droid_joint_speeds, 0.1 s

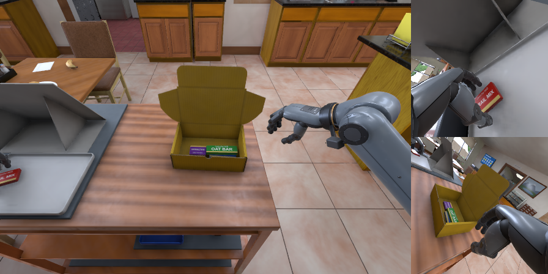R joints 8 56 0 130 68 -65 0, 531 -222 1009, 19 17 -97, 74 62 26, 29, tips 16 24 124, 26 70 124, 6 70 125, -15 70 121. L joints -13 56 17 98 34 -62 17, 464 660 891, -5 24 -97, -92 -38 -5, 71, tips 16 -3 124, 28 -91 125, 6 -91 124, -16 -90 121. Torso joints 641. Base. Head 0 45. Camera 131 0 1398, 71 0 -71, 0 -100 0

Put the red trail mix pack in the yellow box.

[0.01, 0.00, -0.02, 0.00, -0.01, 0.00, 0.01, 0.70, 0.000, 0.000, 0.000, 0.000, 0.000, 0.000, 0.000, 0.000, 0.000, 0.000, 0.000, 0.000, 0.02, -0.04, -0.05, -0.08, -0.03, 0.08, -0.01, 0.26, 0.000, 0.000, 0.000, 0.000, 0.000, 0.000, 0.000, 0.000, 0.000, 0.000, 0.000, 0.000, 0.000, 0.000, 0.000, 0.00, 0.00, 0.00]
